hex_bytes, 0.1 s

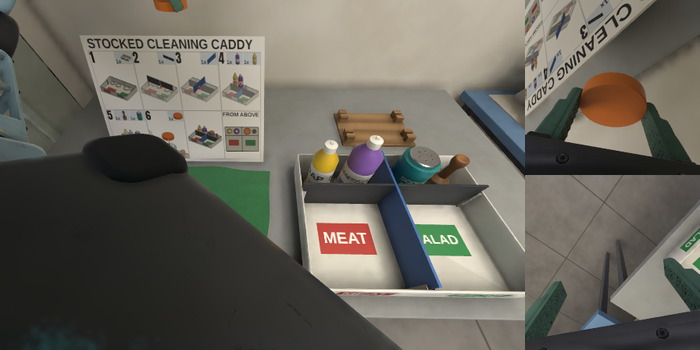R 515 192 -134, 0 100 0, -76 0 65, 110. L -198 137 564, 25 95 18, -55 -2 83, 66. Base. Head 40 54. Camera 1278, 0 81 58, 100 0 0

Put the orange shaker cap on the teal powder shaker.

8008008008008008000007716FA8468188028357C3800800800800800
